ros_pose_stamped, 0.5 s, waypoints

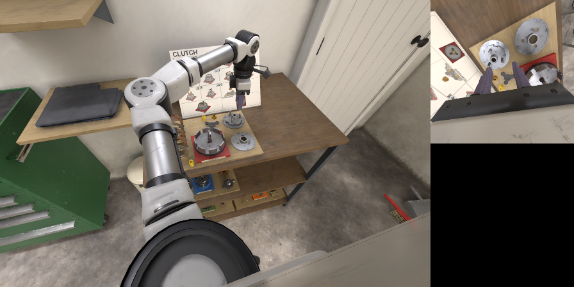R 771 -285 144, -1 0 -100, -97 25 1, 42. Camera 243 -22 582, 61 -18 -77, -29 -96 0
pose: {position: {x: 0.7712, y: -0.2851, z: 0.1437}, orientation: {x: 0.611, y: -0.792, z: -0.003, w: 0.002}}
gripper: {position: 0.0422}

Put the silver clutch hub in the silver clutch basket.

pose: {position: {x: 0.8008, y: -0.2898, z: 0.0940}, orientation: {x: 0.654, y: -0.756, z: 0.000, w: -0.001}}
